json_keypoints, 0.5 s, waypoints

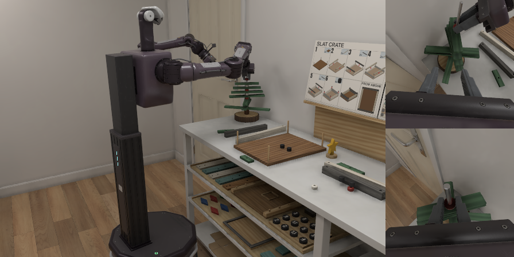R 731 3 274, 54 45 -71, 64 -77 0, 21. L 632 144 313, 46 -53 -71, -75 -66 0, 44. Base. Camera -772 -1691 668, 51 80 -30, 83 -55 -4
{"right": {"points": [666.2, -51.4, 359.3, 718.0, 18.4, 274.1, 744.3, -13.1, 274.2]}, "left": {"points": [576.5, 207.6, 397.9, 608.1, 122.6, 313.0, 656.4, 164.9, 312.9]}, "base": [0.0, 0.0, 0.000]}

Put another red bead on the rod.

{"right": {"points": [665.9, -52.0, 346.0, 710.4, 26.6, 260.8, 751.3, -22.5, 260.9]}, "left": {"points": [576.1, 207.8, 398.2, 607.6, 122.9, 313.2, 656.0, 165.2, 313.1]}, "base": [0.0, -0.1, 0.000]}
